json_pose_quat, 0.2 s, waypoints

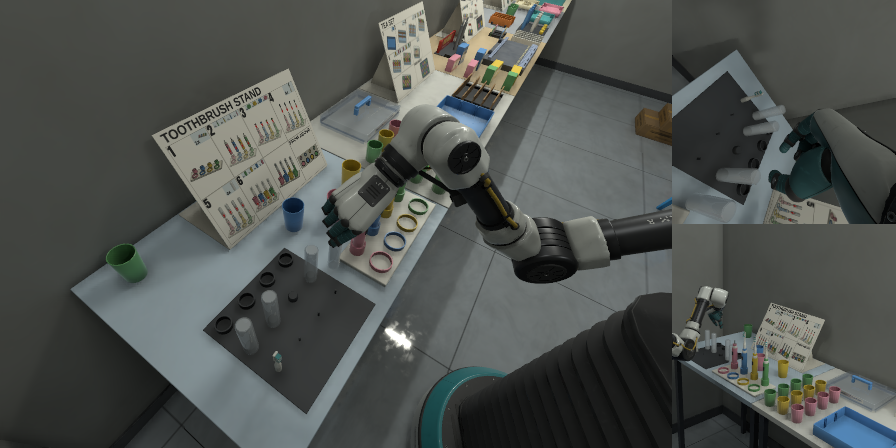R 637 -221 209, 37 -18 -91, 51 86 4, 14, tips 15 26 124, 15 68 125, 6 43 74, -10 40 66, -21 39 59. Base. Camera 659 130 643, -2 -65 -76, -100 -6 8
{"arm": {"position": [0.637, -0.221, 0.209], "rotation": [0.206, 0.263, 0.942, -0.038], "gripper": 0.014, "thumb": [0.015, 0.026, 0.124], "index": [0.015, 0.068, 0.125], "middle": [0.006, 0.043, 0.074], "ring": [-0.010, 0.040, 0.066], "little": [-0.021, 0.039, 0.059]}, "base": [0.000, 0.000, 0.000]}

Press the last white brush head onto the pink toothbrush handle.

{"arm": {"position": [0.685, -0.128, 0.179], "rotation": [0.212, 0.267, 0.940, -0.023], "index": [0.015, 0.067, 0.125], "middle": [0.006, 0.043, 0.073]}}
